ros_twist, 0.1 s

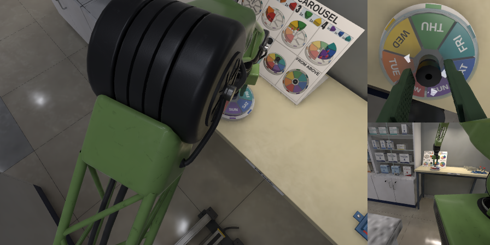R 953 58 864, 0 0 -100, 38 -92 0, 42. Base. Camera 469 -68 1596, 36 26 -90, 53 -84 -3

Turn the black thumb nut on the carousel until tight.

twist: {linear: {x: 0.002, y: -0.004, z: 0.000}, angular: {x: 0.01, y: -0.01, z: 1.53}}
gripper: {position: 0.042}
cmd_vel: {linear: {x: 0.000, y: 0.000}, angular: {z: 0.00}}
